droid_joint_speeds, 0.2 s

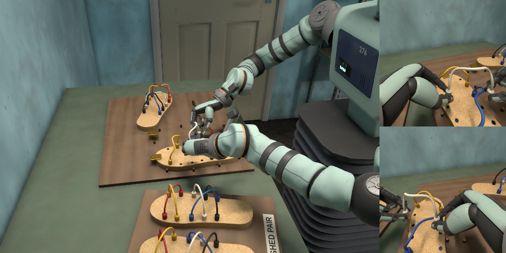R joints 45 34 -47 113 34 -78 137, 531 -18 84, 26 71 -65, 91 -41 -8, 1, tips 14 29 105, 14 47 104, 5 38 53. L joints 58 52 -59 102 55 -41 97, 561 62 81, 0 -69 -73, -100 0 0, 1, tips 13 -30 104, 14 -49 105, 6 -38 53. Torso joints 221. Base. Camera 650 758 632, -10 -82 -56, -99 12 0

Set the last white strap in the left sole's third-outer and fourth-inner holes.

[-0.18, -0.04, -0.04, -0.15, -0.38, 0.43, -0.03, 1.00, 0.000, 0.000, 0.000, 0.000, 0.000, 0.000, 0.000, 0.000, 0.000, -0.08, -0.06, -0.06, -0.18, 0.00, 0.32, -0.22, 1.00, 0.000, 0.000, 0.000, 0.000, 0.000, 0.000, 0.000, 0.000, 0.000, 0.001, 0.000, 0.000, 0.00]
